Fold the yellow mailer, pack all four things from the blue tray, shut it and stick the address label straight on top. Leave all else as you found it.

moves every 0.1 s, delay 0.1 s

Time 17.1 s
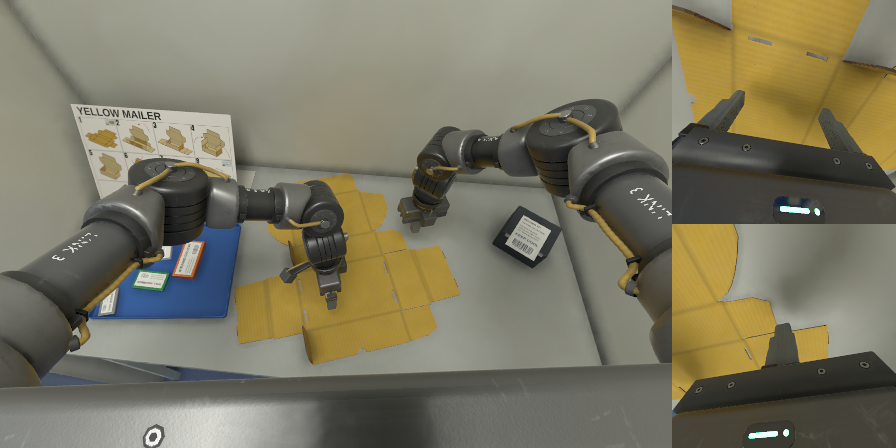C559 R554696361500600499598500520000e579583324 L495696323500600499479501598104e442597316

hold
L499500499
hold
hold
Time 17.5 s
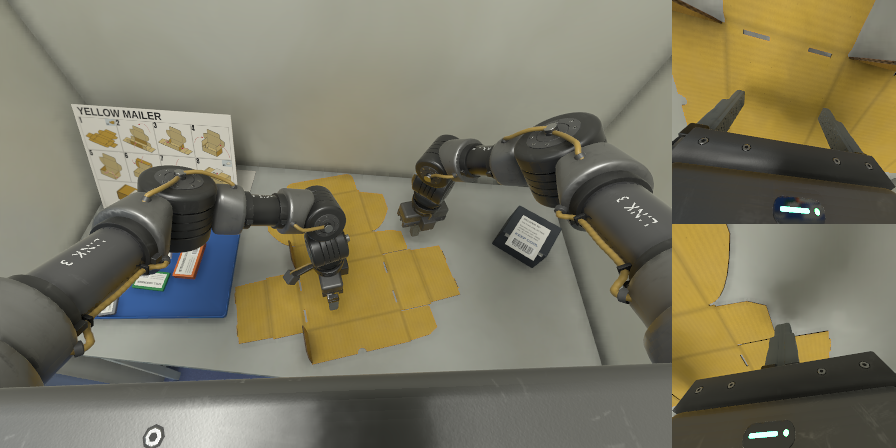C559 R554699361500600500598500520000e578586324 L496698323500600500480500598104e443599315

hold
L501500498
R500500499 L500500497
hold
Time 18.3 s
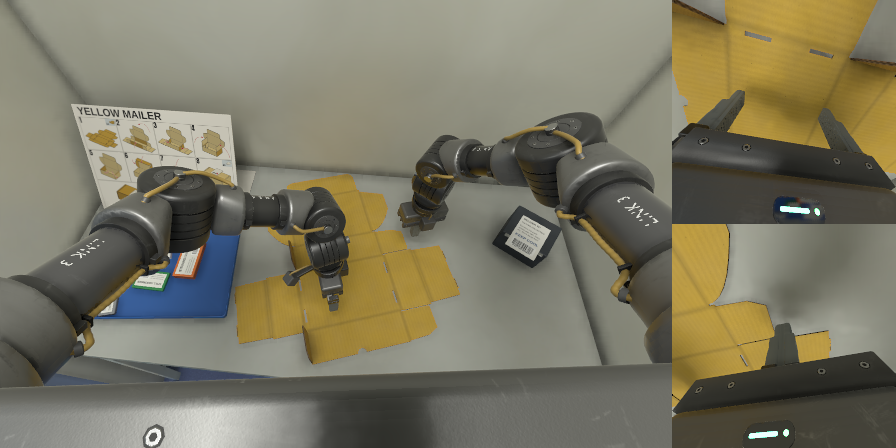C559 R554699361500600500598500520000e578586323 L496698323500600500480500598104e443599315

R496523500 L502523499500499500500
R498511502 L501511501
R500505500 L500506500
R500504499 L500505499
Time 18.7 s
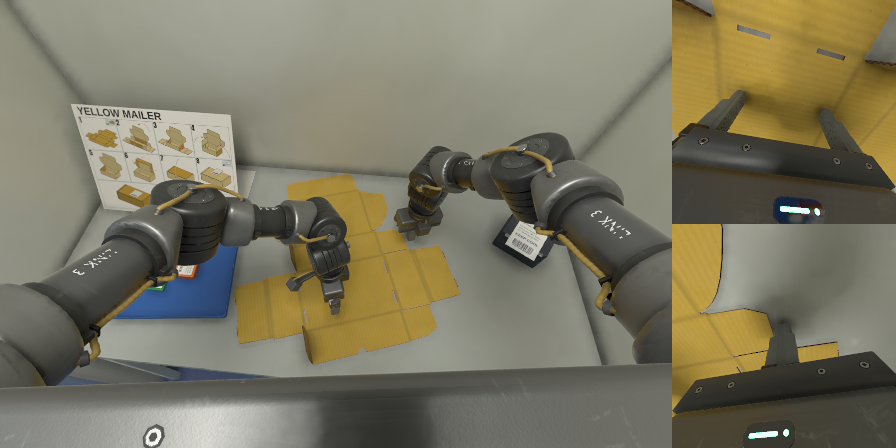C559 R553707361500600500598500520000e571593321 L496706322500600500479500598104e446603312

L500508500
R499501500 L500512500
R497501500 L500513500
R495502501
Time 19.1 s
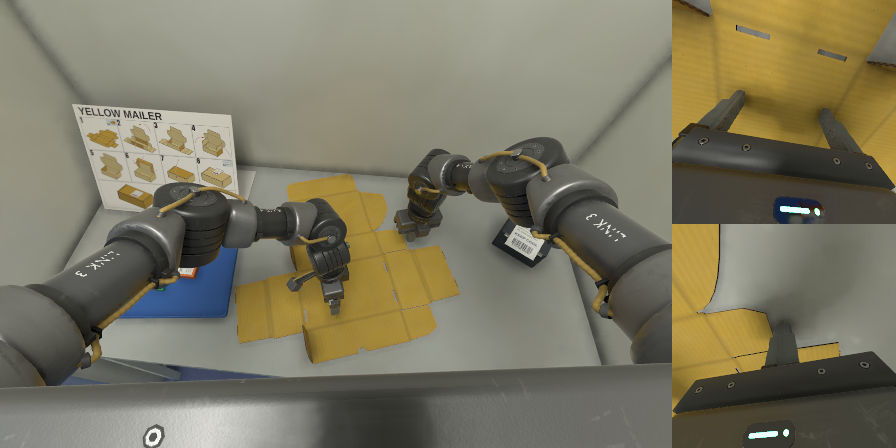C559 R553708362500600500598500520000e570594321 L496707323500600500479500598104e446604312

R494502501
R495502501
R496501501
L500513500500500500500
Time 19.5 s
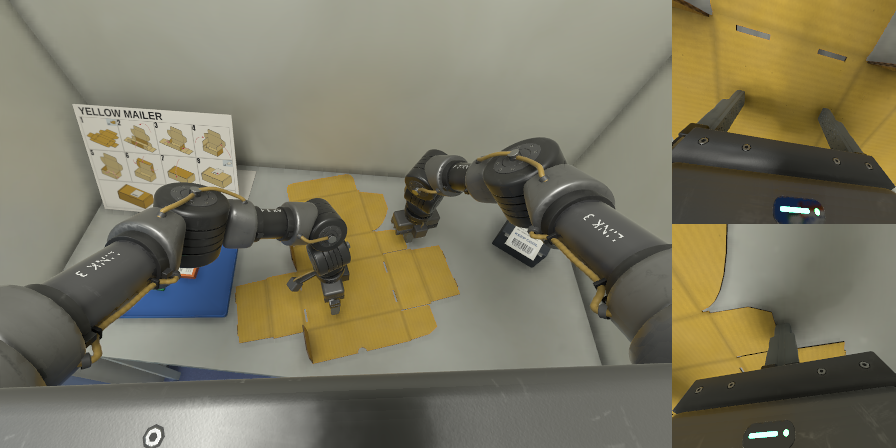C559 R552708362500600500598500520000e569594322 L496707323500600500479500598104e447604312

R497498501
R497494501
R496490500
R494487500
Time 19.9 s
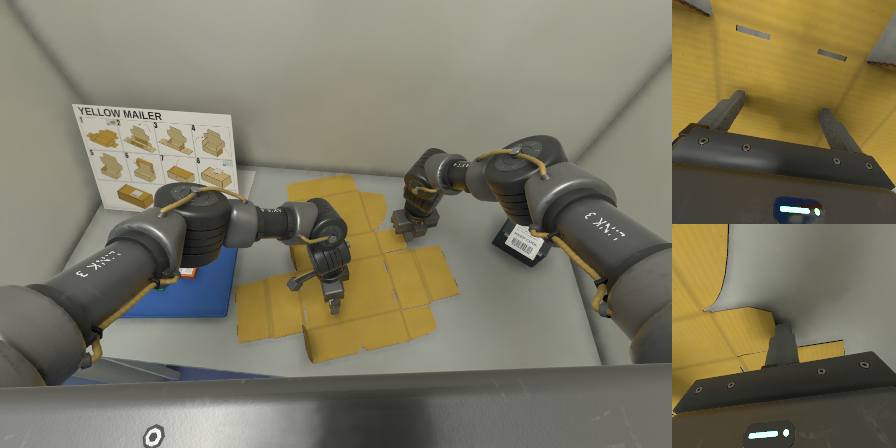C559 R551706362501600501598499520000e570593322 L496707324500600500479500598104e447604313

R492485500499499501500
R489484499
R487484498
R484485498
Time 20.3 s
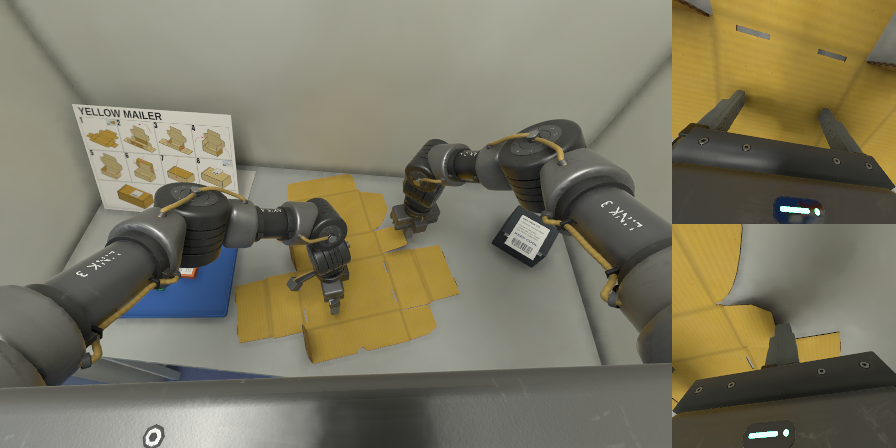C559 R550700361501600501598499521000e573587325 L496707324500600500479500598104e447604313

R482487497
R479489497
R475492496499500502500
R471496494499500503500
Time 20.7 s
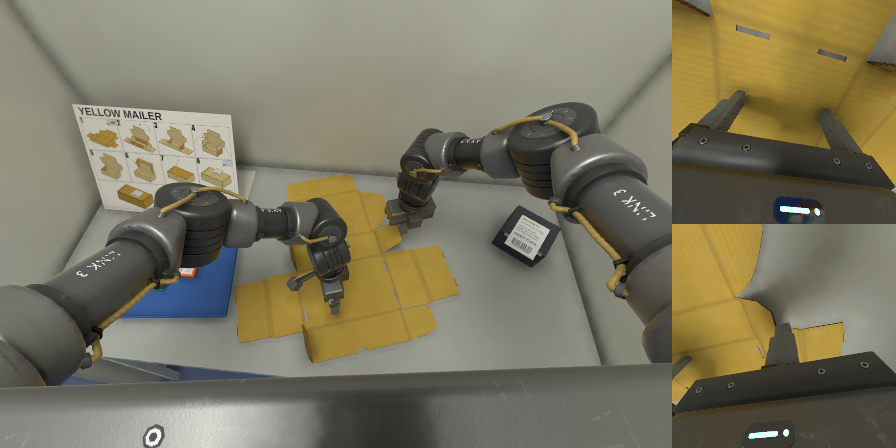C559 R545693361501600501598499521000e574582327 L496707324500600500479500598104e446604313

R470501494499500504500
R469505495498500505500
R471512495498500506500
R474517496499499505500
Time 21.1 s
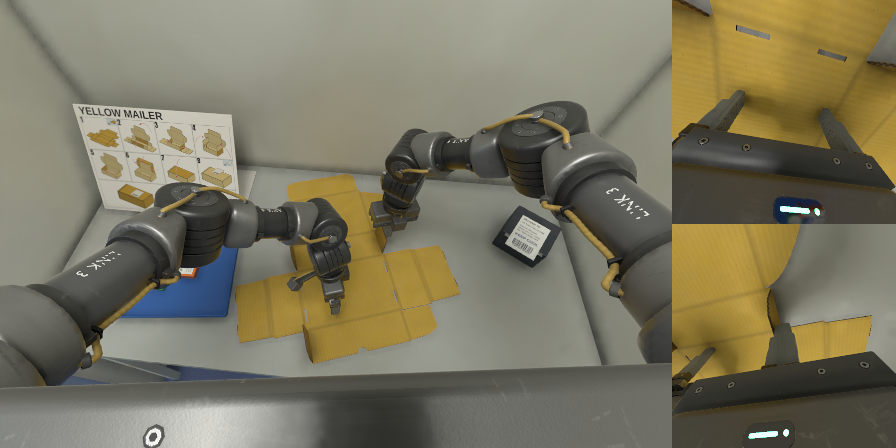C559 R533693358496600499598504521000e570583327 L496707324500600500479500598104e447604313

R480522497499500504500
R485524499499500503500
R492524500
R496521501
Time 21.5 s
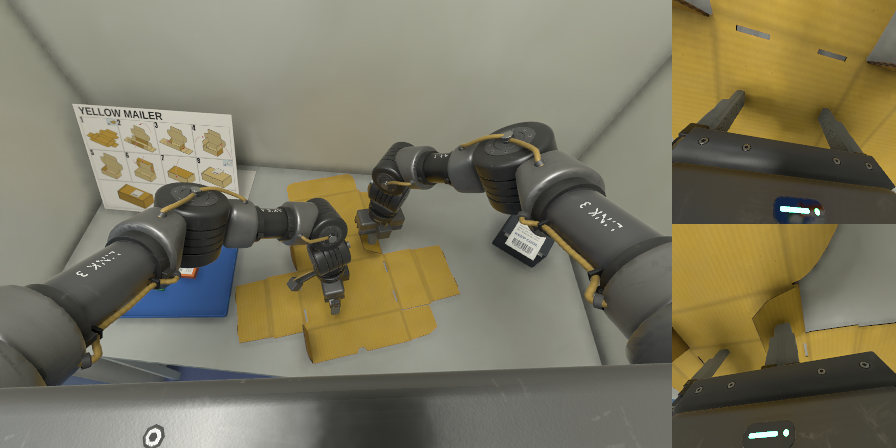C559 R524700356490600498597510521000e563590324 L496707324500600500479500598104e447604313

R499514501
hold
hold
hold
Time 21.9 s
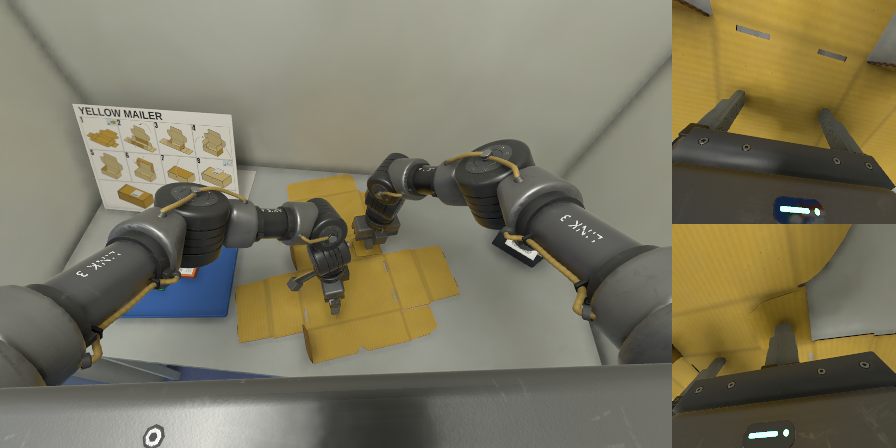C559 R523705355490599498597510521000e559594322 L496707324500600500479500598104e447604313

hold
hold
R501503504
hold
hold
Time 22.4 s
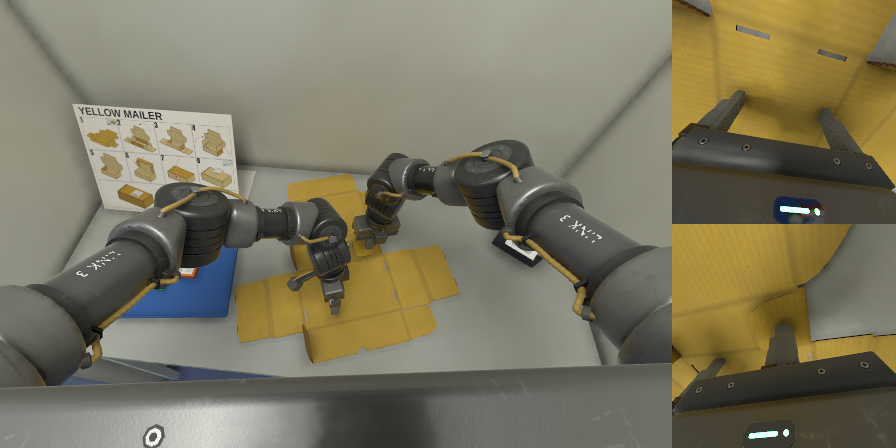C559 R523706356490599498597510521000e558594322 L496707324500600500479500598104e447604313

R501500503
R503486500500500499500
R506469496500500498500
R512457488501500497500
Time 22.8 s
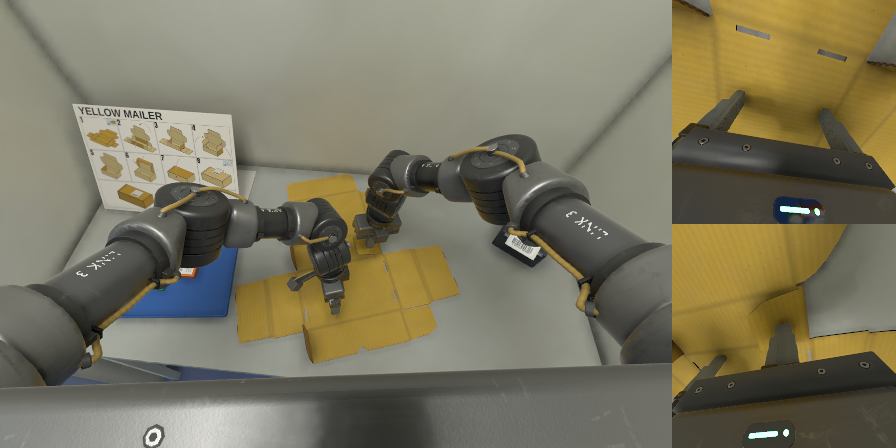C559 R524702355491600498597509521000e560593322 L497707323500600500479500598104e447604312

R519456480501500496500
R529467470500500496500e545471506
R536483462e546482499
R541495456499500498500
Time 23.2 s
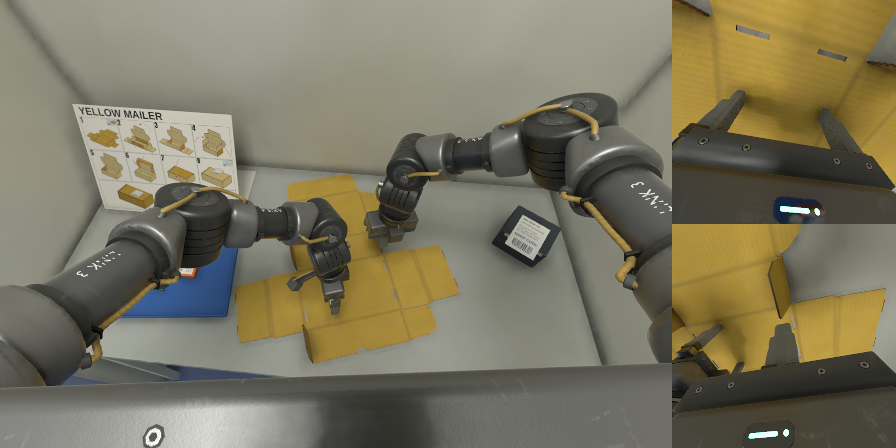C559 R532686345496600500598504521000e577580327 L496707324500600500479500598104e447604313

R542499455
R542500455499500499500
R541500455499500498500
R541501455
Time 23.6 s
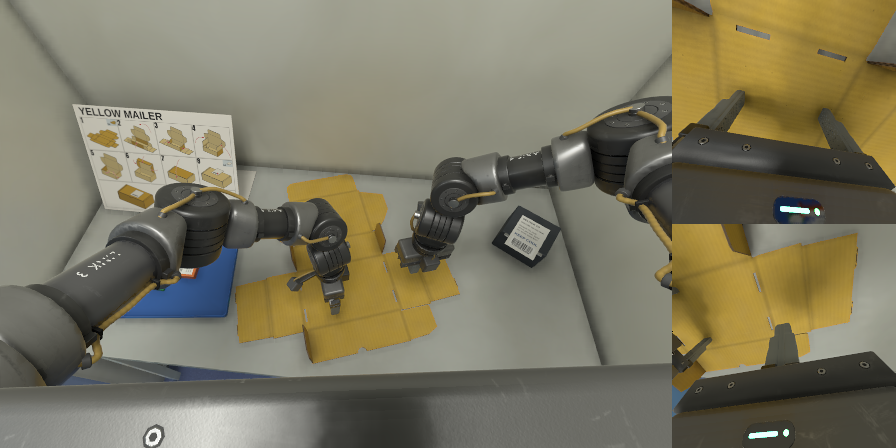C559 R548685326497600500598502521000e596578323 L496707324500600500479500598104e447604313

R540504457e537502481
R535520468500500499500
R527538479e519527478
R515553490e507540477
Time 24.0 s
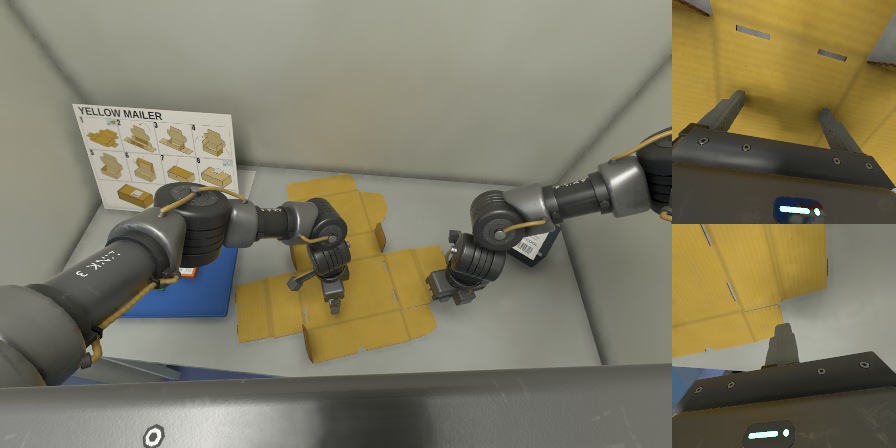C559 R563689310500600501598500521000e611579315 L496707324500600500479500598104e447604313

R506555498e495540482
R500539502
R499519502
R500506502500500500500
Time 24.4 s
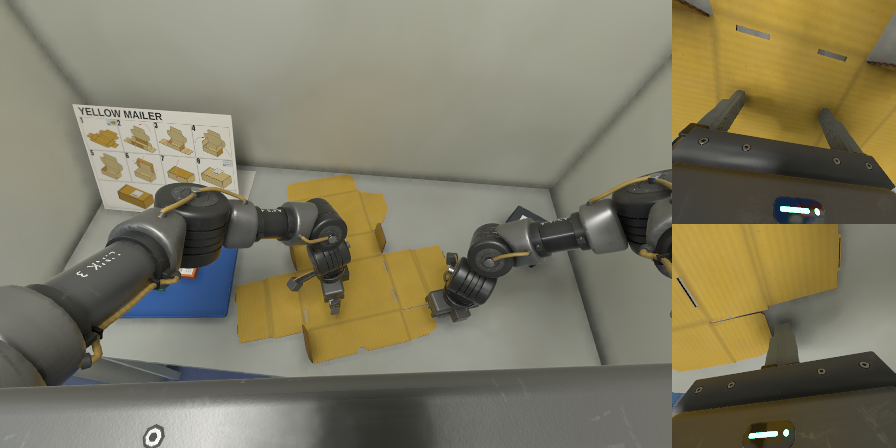C559 R565707308500600500598500521000e611593308 L496707324500600500479500598104e447604312

R500504502
R497503502
R495503501
R492503500
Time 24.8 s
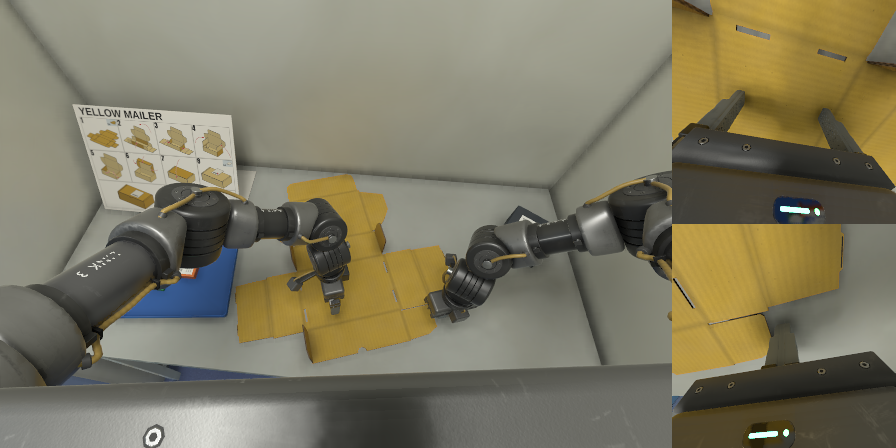C559 R565708308501600500598499521000e610594308 L496707324500600500479500598104e447604313

R491503500
R492503500
R494502501
R496499501
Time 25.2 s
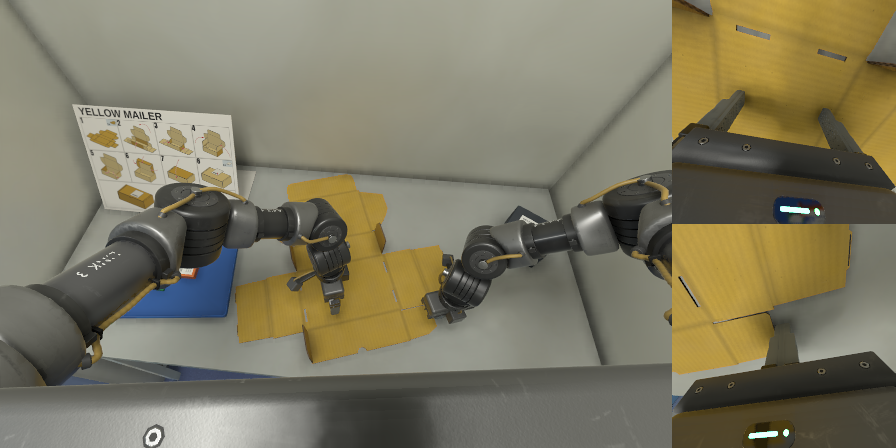C559 R564708307501600500598499521000e609595308 L496707324500600500479500598104e447604313

R498496502
R498491501
R497487501
R494484501
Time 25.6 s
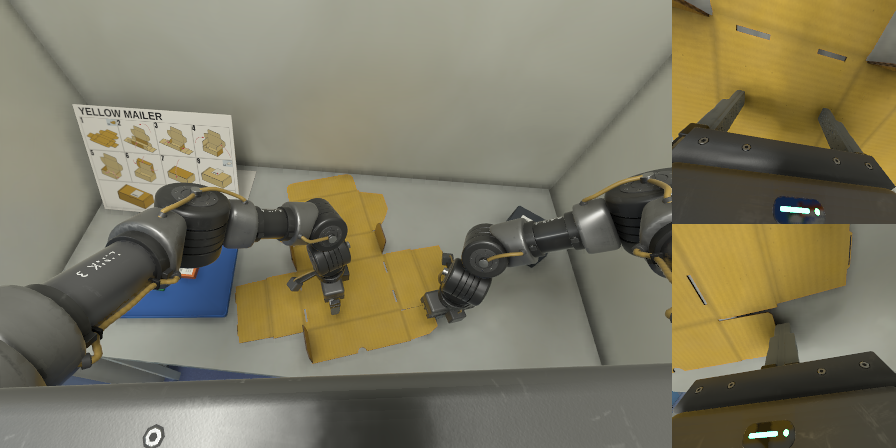C559 R563705307500600501598499521000e609594308 L496707324500600500479500598104e447604312

R491484500
R488483499
R486484499
R483486498
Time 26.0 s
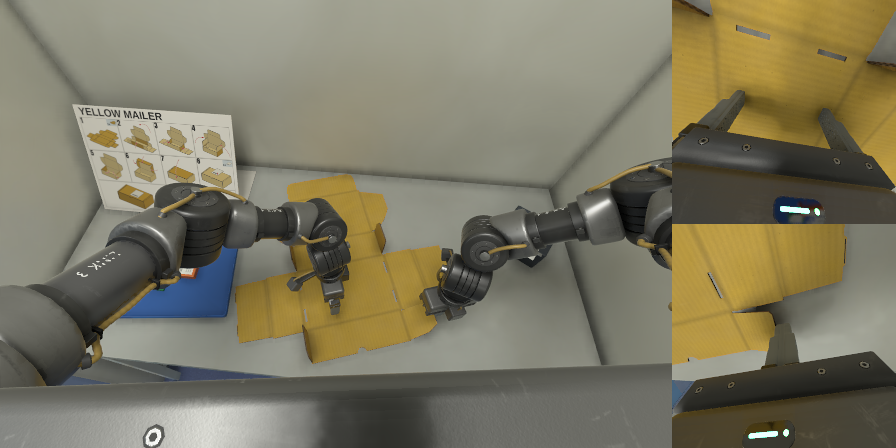C559 R560698307501600501598499521000e609591310 L496707324500600500479500598104e447604312

R481488497
R476491496499500502500
R471495495499500503500
R468501494498500505500
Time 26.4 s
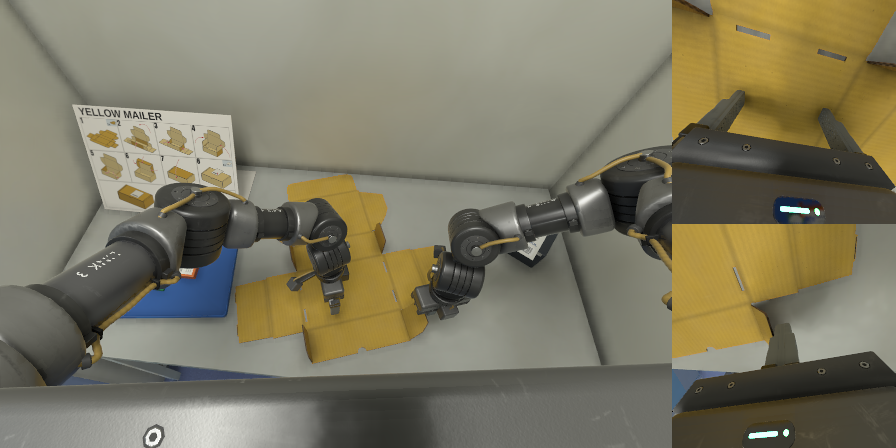C559 R553693305500600501598500521000e605589314 L496707324500600500479500598104e447604313

R469505495498499505500
R471512495498499505500e483512502
R473517496499500505500e484515499
R480521497499500504500e489516495
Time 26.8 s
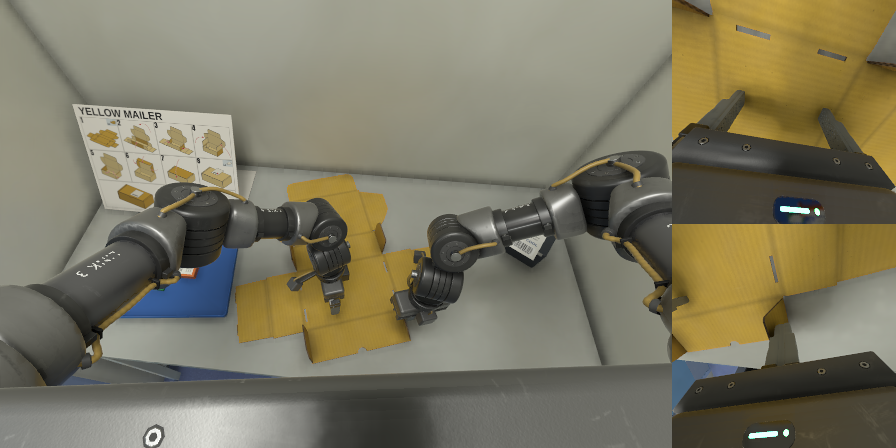C559 R541695303494600499597506521000e598593315 L496707324500600500479500598104e447604313

R486523498499500503500e492516493
R491523500e493515493
R496521501e495513494
R499514502e497508496
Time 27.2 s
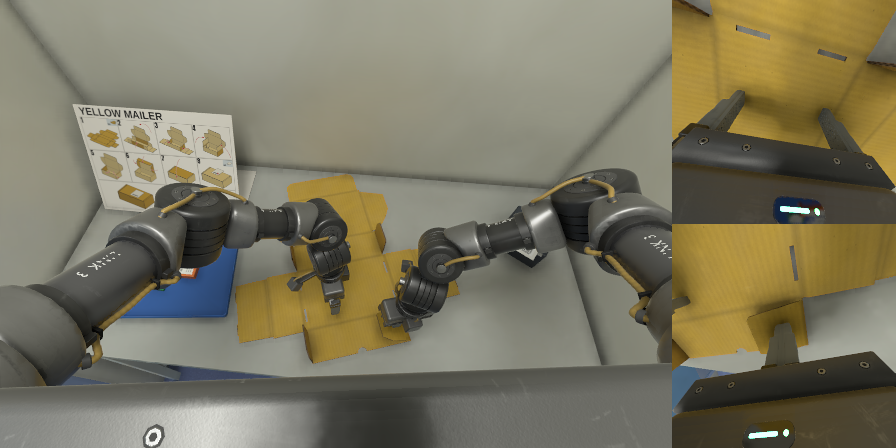C559 R535704301490600498597510521000e594599313 L496707324500600500479500598104e447604312

Re500503499
hold
hold
hold
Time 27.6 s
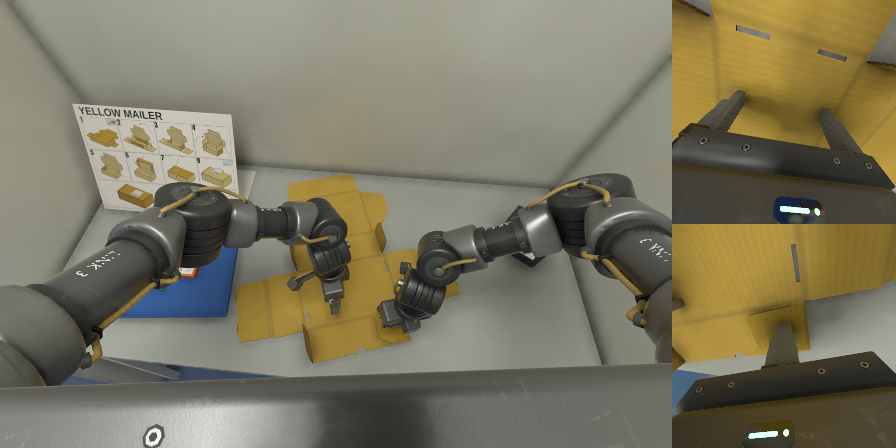C559 R535706301490599498597510521000e593601312 L496707324500600500479500598104e447604313

R502485506500500499500
R503467509500501498500
R504453513500503496500
R506453511499507495522e497467519
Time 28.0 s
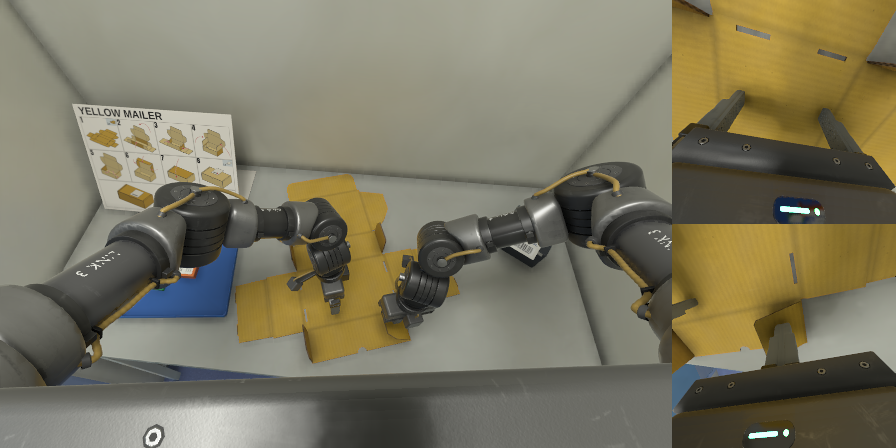C559 R535697303492600498598509520000e594597314 L496707324500600500479500598104e447604313

R507466508496521495500e497476513
R507484503493536495540e499490505
R508495500491544494533
R508497500492545493538
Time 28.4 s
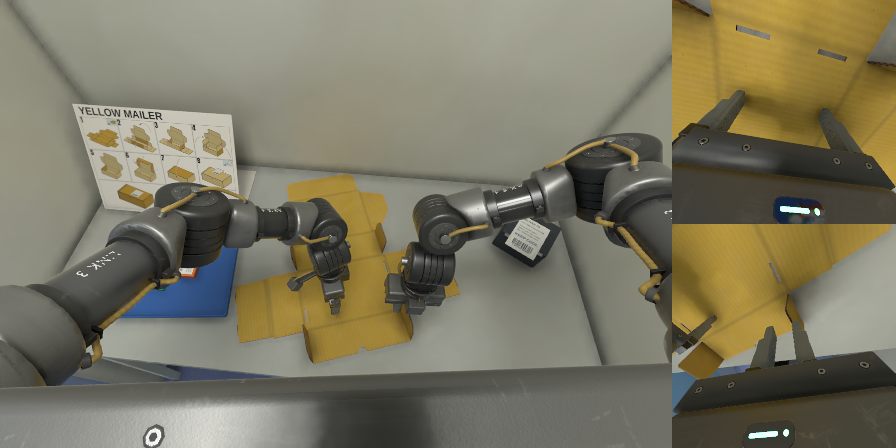C559 R538686305497600495600503493024e594589319 L497707324500600500479500598104e447604313

R508498499492545491500
R508498499493545490529
R507499499493545489500e499502500
R507501498494544489520e496495504
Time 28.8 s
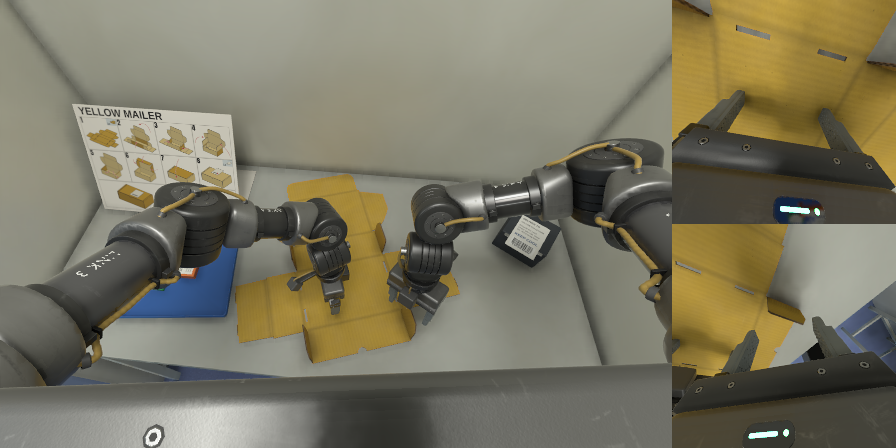C559 R541684303502599484570487430081e594590318 L496707324500600500479500598104e447604313

R507507499495540489500e495497503
R508516500496533490500e496506498
R506535500497521494500
R502548502
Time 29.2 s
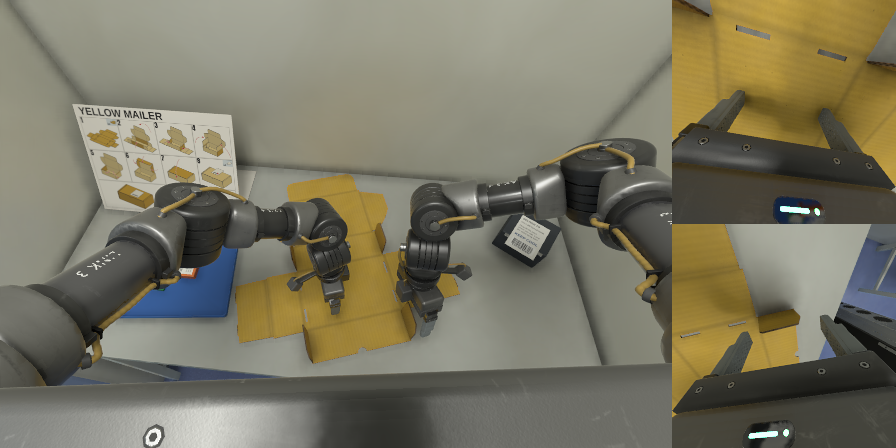C559 R544688302505597475524475406096e593590319 L496707324500600500479500598104e447604312

R500539507500501499500
R498516512501499500496
R497497513
R498490512500500500497
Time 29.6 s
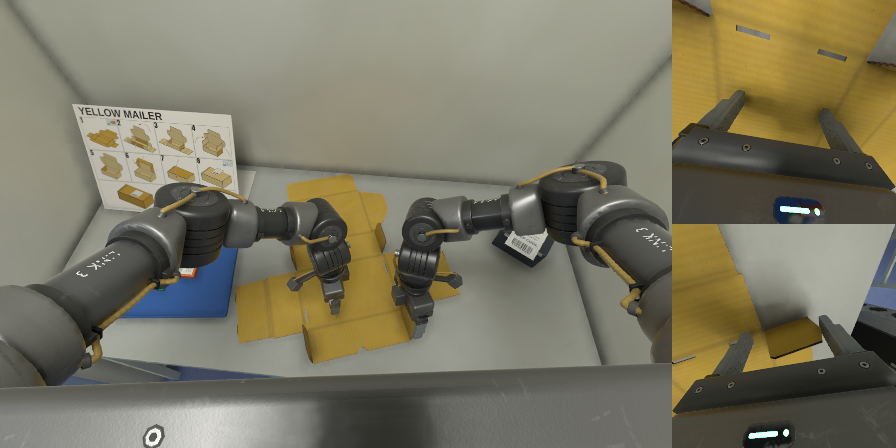C559 R544700304506597475520474406092e589598316 L496707324500600500479500598104e447604313

R498488515502500500500
R497487517504500501496
R496487519505500502500
R496487522506500502496
